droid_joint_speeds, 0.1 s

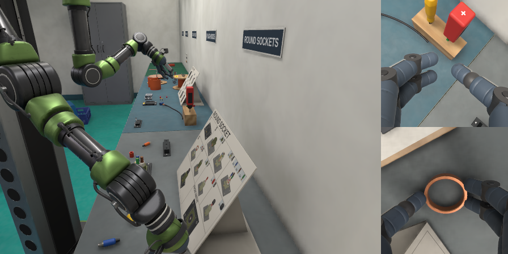R joints 17 28 38 23 -29 146, 636 -368 18, 0 0 -100, -100 0 0, 43, tips 0 -30 145, 12 30 146, -12 30 146. L joints 67 -10 128 49 -90 82, 337 551 301, 35 44 -83, 84 -54 7, 15, tips 0 17 146, 12 -16 147, -12 -15 147. Torso joints 788. Base. Camera 777 -728 531, -23 90 -37, 97 24 0

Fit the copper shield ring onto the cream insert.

[-0.08, -0.44, 1.12, -0.28, -0.70, 0.30, 0.78, 0.000, 0.000, 0.000, 0.000, -0.010, 0.002, 0.000, -0.010, 0.002, 0.01, 0.00, 0.00, 0.00, 0.00, 0.00, 0.88, 0.000, 0.000, 0.000, 0.000, 0.000, 0.000, 0.000, 0.000, 0.000, 0.000, 0.000, 0.000, 0.00]
